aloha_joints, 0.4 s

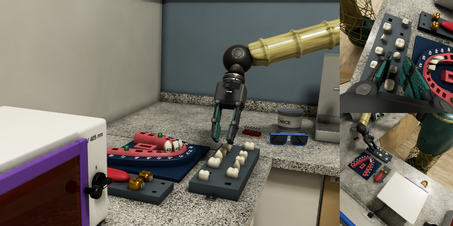R joints 114 56 55 105 -48 -64 -81, 686 -240 92, -18 48 -86, 93 37 1, 29. Torso joints 666. Base. Camera 117 578 380, 67 -71 -23, -72 -69 2
[1.993, 0.983, 0.966, 1.825, -0.845, -1.123, -1.412, 0.26, 0.666, 0.000, 0.000, 0.000]

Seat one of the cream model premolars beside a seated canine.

[1.990, 0.980, 0.964, 1.822, -0.844, -1.124, -1.415, 0.26, 0.666, 0.000, 0.000, 0.000]
